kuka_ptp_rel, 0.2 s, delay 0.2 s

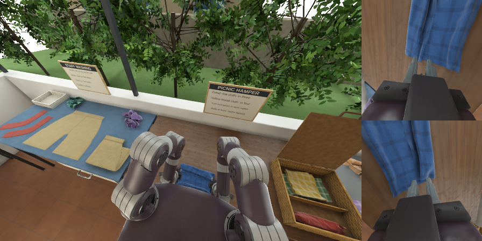R joints -15 71 39 110 1 -71 -74, 307 -130 56, 50 11 -86, 86 -7 50, 24. L joints -17 44 80 79 0 -54 -75, 310 111 53, 49 -16 -86, -87 0 -49, 24. Torso joints 888. Base. Head 15 48. Camera 19 20 962, 64 17 -74, 26 -97 0

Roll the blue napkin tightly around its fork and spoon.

R: PTP_REL {A1 -0.29, A2 -2.00, A3 -2.90, A4 1.95, A5 -0.28, A6 11.41, A7 0.44}
R: GRIP(28.1)
L: PTP_REL {A1 -3.49, A2 -1.29, A3 -3.26, A4 2.87, A5 1.21, A6 10.13, A7 2.59}
L: GRIP(28.1)
